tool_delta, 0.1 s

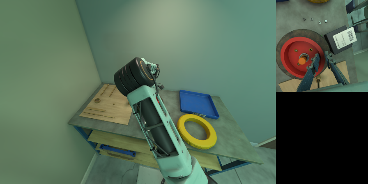R 87 550 508, -2 99 -12, -21 -12 -97, 25. Base. Camera 1593, 0 65 76, 100 0 0

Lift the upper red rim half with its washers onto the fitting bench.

R499501501508500500499 B500500500
